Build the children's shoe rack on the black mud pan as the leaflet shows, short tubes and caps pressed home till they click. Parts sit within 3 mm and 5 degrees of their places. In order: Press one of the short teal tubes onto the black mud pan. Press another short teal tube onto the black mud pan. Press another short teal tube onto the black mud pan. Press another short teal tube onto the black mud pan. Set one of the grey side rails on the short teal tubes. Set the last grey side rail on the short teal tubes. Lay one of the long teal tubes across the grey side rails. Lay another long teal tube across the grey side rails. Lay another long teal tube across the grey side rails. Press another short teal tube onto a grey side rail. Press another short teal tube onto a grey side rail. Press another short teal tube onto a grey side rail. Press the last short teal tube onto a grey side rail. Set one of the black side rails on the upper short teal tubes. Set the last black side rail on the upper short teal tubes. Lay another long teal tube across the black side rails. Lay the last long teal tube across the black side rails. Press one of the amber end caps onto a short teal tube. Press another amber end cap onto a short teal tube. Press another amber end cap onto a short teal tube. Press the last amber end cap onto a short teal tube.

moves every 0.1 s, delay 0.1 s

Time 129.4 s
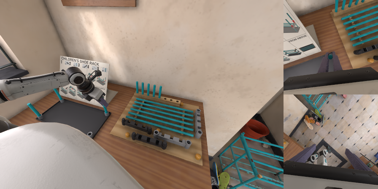C540 R617580202500600500525500403128e595519130 L446623369519593530585500448015e381548295 E540540

hold
hold
L500498500
L500489500e500505498
L500479500
L501472500
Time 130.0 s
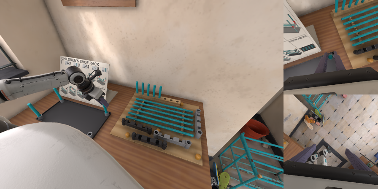C540 R617580202500600500525500403128e595519130 L446621369518593530585500448027e381549295 E540540

L503470501
L511472505
L523477509
L535484513
L543490517
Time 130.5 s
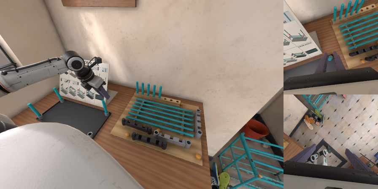C540 R617581202500600500525500403128e595519130 L451606371519593530585500447027e383548299 E540540

L546496518
L547500518
L547501517500500500500
L548501518
L548501518500500500500e542482530
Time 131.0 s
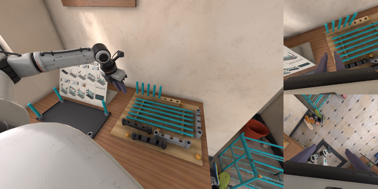C540 R617581202500600500525500403128e595519130 L476604380518594530585500448027e400538320 E540540

L548501518
L547500519
L547502518
L547502518
L547502518
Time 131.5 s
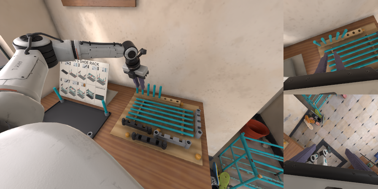C540 R617580202500600500525500403128e595519130 L503604390518594529585500448027e425530335 E540540

L546501518e550498510
L543501517e548499506
L538501515500500500500
L532503513
L524505510
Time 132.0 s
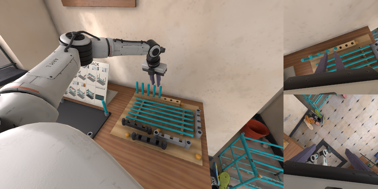C540 R617581202500600500525500403128e595519130 L527606399517594529585500448027e452531339 E540540

L516506507
L508503504
hold
hold
hold
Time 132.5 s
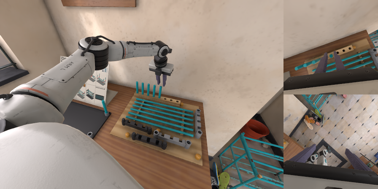C540 R617581202500600500525500403128e595519130 L535608401518594529585500448027e463534339 E540540

hold
hold
L500511500
L500521500
L500524500
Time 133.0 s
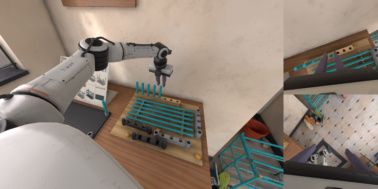C540 R617581202500600500525500403128e595519130 L535611402518594529585500448027e462534339 E540540

L500520500
L500517500
L500514500
L500511500e501502500
L500508500e501499500
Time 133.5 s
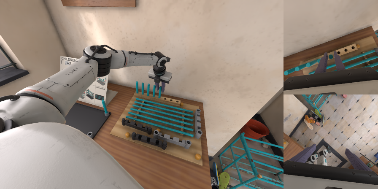C540 R617581202500600500525500403128e595519130 L535621401518594529585500448027e464540339 E540540

L500504500e501501499
hold
hold
L500500500500500500473
hold
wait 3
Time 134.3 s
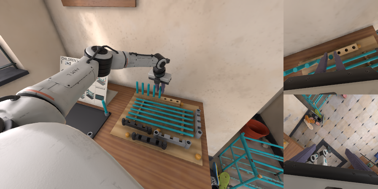C540 R617581202500600500525500403128e595519130 L535622402518594529585500448027e464540339 E540540

hold
L500498500
L500490500
L500480500500501499500
L497473498500503499500
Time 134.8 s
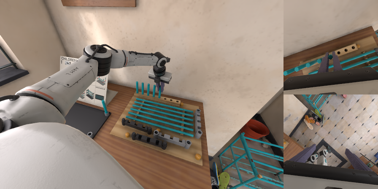C540 R617581202500600500525500403128e595519130 L535619401518594529585500448015e464539339 E540540

L493473495500506500500
L485477488500511500500
L475483480500514500500e458488501
L465489474499516500500e448490497
L459494470499518501500e444496493
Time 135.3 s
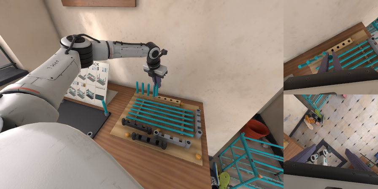C540 R617580202500600500525500403128e595519130 L526607395524594526574500433015e449532339 E540540

L457499468499518501500e444502489
L457501468499517500500e446505485
L457502468499517500500e450507482
L456502468499517500500e452508478
L456502467499517501500
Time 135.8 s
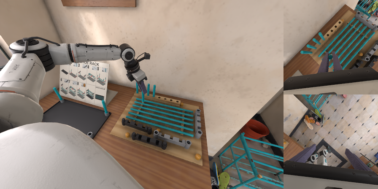C540 R617581202500600500525500403128e595519130 L503606378531594517548500413015e419533333 E540540

L456502467499517501500
L456502468499517501500
L456502468499517500500
L456502467499517500500
L455502467499517501500
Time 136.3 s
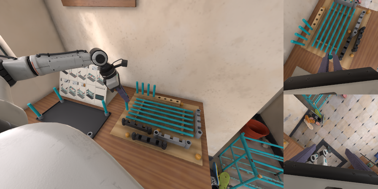C540 R617580202500600500525500403128e595519130 L479606361534594507519501402015e395540316 E540540

L455502468499517501500e474516461
L455502468499517501500
L456502467499518500500
L455502467499518501500
L457503469499517501500
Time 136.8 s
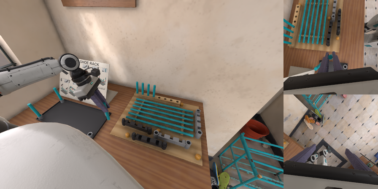C540 R617581202500600500525500403128e595519130 L454607344535594496486501401015e381548294 E540540

L459505471499516500500e490510463
L463507474499514500500e493508468
L470509479500512501500e496505476
L479513485500510501500
L487514490499507501500
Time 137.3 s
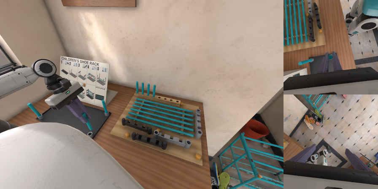C540 R617580202500600500525500403128e595519130 L435611330532594487461501408015e375552275 E540540

L494509496
L498503499500501500500
L500500500
hold
L500501500
L501505500
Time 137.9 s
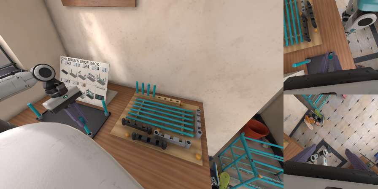C540 R617580202500600500525500403128e595519130 L432614328531594485456500410015e375552273 E540540

L501509500
L500511501
L500511501
L500511500
L500511500
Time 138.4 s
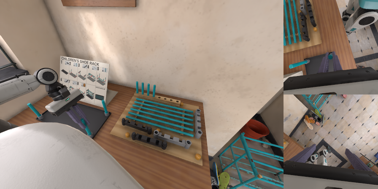C540 R617580202500600500525500403128e595519130 L433618329531594485456500410015e375552273 E540540

L500510500e501504500
L500510500
L500510500
L500512500
hold
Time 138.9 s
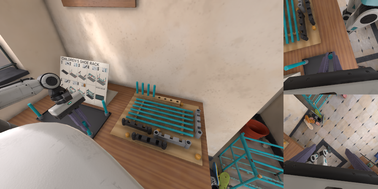C540 R617581202500600500525500403128e595519131 L433623329531594485456500410015e375553274 E540540

hold
hold
L500506501
L500501500500500500512
L500500500
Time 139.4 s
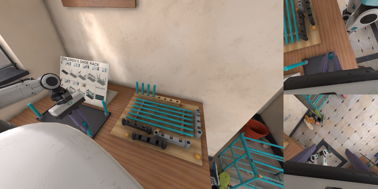C540 R617581202500600500525500403128e595519131 L433623329531594485456500410015e375553274 E540540

hold
hold
L500498500
L500488500
L500477500e500500499
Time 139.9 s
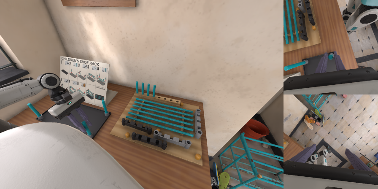C540 R617580202500600500525500403128e595519130 L433622328531594485456500410027e375553273 E540540

L501470500500498500500
L505468501500496500500
L515473502500492501500
L527481503500488502507e502500513
L540490505500485502500
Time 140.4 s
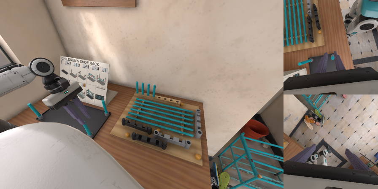C540 R617581202500600500525500403128e595519130 L437607329531594488465500406027e375551274 E540540

L549497506500483501500
L553502505500483501500
L554505505500483502500
L554506505500483502500
L554507506500483501500
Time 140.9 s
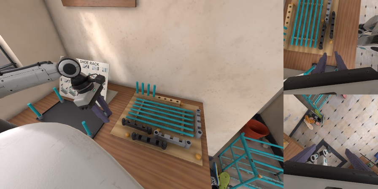C540 R617580202500600500525500403128e595519130 L465607332529596498496500400034e379547292 E540540

L554507506500483501500
L554507505500483501500
L554506505500483501500
L554506506500483501500e554485546
L554506506500483501500e560486541
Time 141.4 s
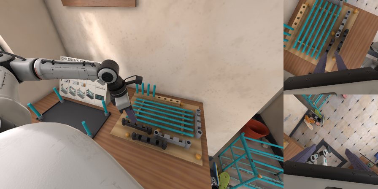C540 R617581202500600500525500403128e595519130 L494610334525597507527500404034e400539321 E540540

L554506506500483501500e563489534
L553507505499484501500e563491526
L553507505499484501500
L553506505499483501500
L554506505499483501500
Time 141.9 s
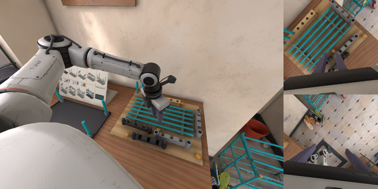C540 R617580202500600500525500403128e595519130 L524613336518598512556500417034e435532338 E540540

L553507505500483501500
L553507505500483500500
L553506505499484500500
L553506505499484500500e559504486
L553506505499484500500
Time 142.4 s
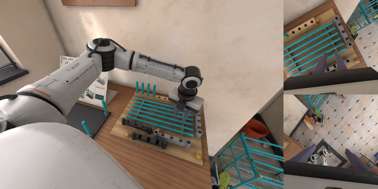C540 R617580202500600500525500403128e595519130 L553617338511598515579500439034e469534337 E540540

L551506506499484500500
L544507505499486500500
L537507504499488500500
L528507503500491500500
L520508503500493499500
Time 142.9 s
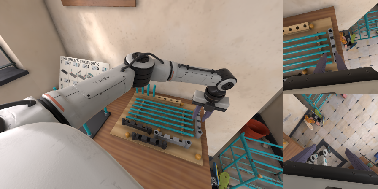C540 R617580202500600500525500403128e595519130 L577621340506599514592500462034e498540324 E540540

L510506503
hold
L500500502501500500500
hold
hold
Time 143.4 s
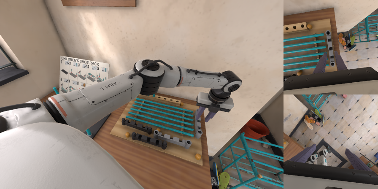C540 R617580202500600500525500403128e595519130 L581622340505599515594500466034e505543318 E540540

L500509500
L500518499
L500520499
L500517500
L500514500
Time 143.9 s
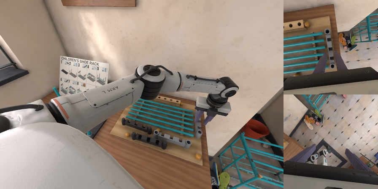C540 R617580202500600500525500403128e595519130 L581629340505599515594500466034e505547317 E540540

L500512500
L500510501
L500508500
hold
hold
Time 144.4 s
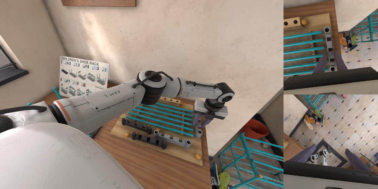C540 R617580202500600500525500403128e595519130 L581635340505599515594500466034e506550315 E540540

L500500500500500500466
hold
hold
hold
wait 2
L500498500
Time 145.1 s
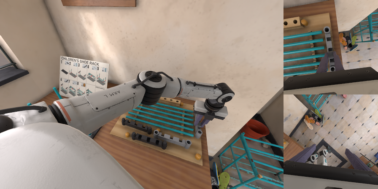C540 R617580202500600500525500403128e595519130 L581635340505599515594500466021e506551315 E540540

L500488500
L498476501e493482508
L490467501e486475516
L481463503e477474522
Re500498501 L469464504e465474528
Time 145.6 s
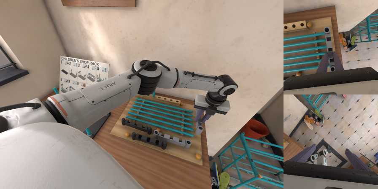C540 R617581202500600500525500403128e595519130 L578624340505599515594500466021e503544319 E540540

L459468505e455477529
L451475506e450481527
L448480507e449482522
L446486507
L446490507
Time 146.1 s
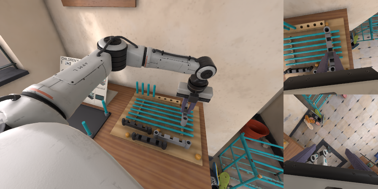C540 R617581202500600500525500403128e595518130 L554610344506599515594500466021e479532334 E540540

L445492507
L445493507
L445495507
L445496508e445497497
L445496508
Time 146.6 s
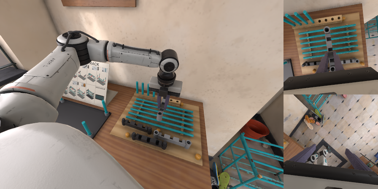C540 R617580202500600500525500403128e595518130 L525606348506599515594500466021e449530339 E540540

L445497507
L444497508
L444496508
L445496507
L446497507
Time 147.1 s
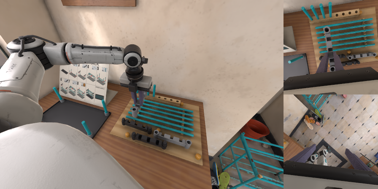C540 R617580202500600500525500403128e595518130 L494603352506599515594500466021e419532332 E540540

L446496507
L446496507
L446496507
L446497507
L445497508
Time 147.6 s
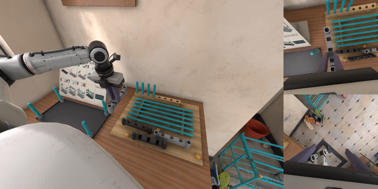C540 R617580202500600500525500403128e595518130 L464601357506599515594500466021e395539316 E540540

L445496508
L446496507e481515468
L446496507
L446497507
L445497507
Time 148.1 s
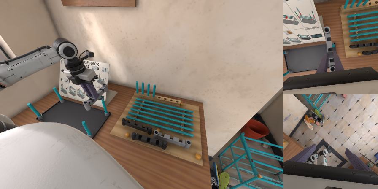C540 R617580202500600500525500403128e595518130 L434600361506599515594500466021e382547297 E540540

L446496508e493509480
L446496508e495508484
L446496508e496504487
L445496507e497501490
L446496507e498499494
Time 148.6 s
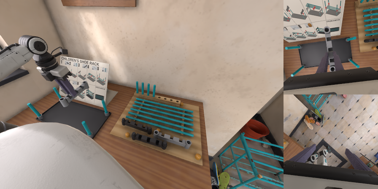C540 R617580202500600500525500403128e595519130 L404598365506599514594499466021e378551287 E540540

L446496508e500500500
L445496508
L446496508
L447497508
L450499508
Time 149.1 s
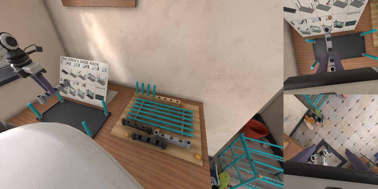C540 R617581202500600500525500403128e595518130 L374596369506599514594499466021e378550287 E540540

L456502507
L463505507
L474510505
L484512504
L493508503
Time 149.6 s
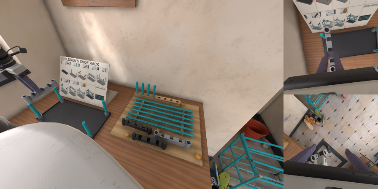C540 R617581202500600500525500403128e595518130 L354599372506599514594499466021e380546294 E540540

hold
hold
L500499500
L499500501
L494501503
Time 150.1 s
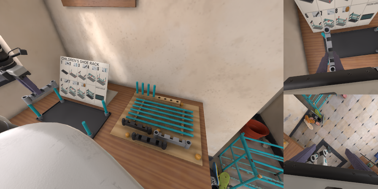C540 R617581202500600500525500403128e595518130 L353601372505599515594500466021e381546295 E540540

L490503504
L488503504
L490503504
L492502504
L493502503
